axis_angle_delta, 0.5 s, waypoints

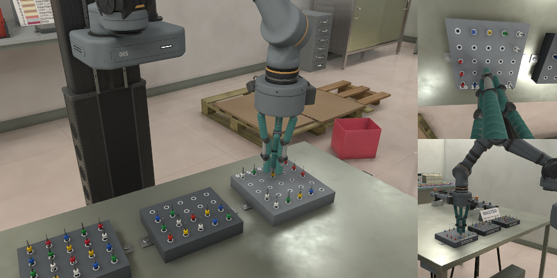R 603 109 57, -1 0 -100, 61 -79 0, 15. Camera 1087 -406 484, -73 51 -46, 58 81 -1

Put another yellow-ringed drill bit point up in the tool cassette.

position: 0.1 0.0 -1.5; rotation: 0.65 -0.76 0.07 0.3
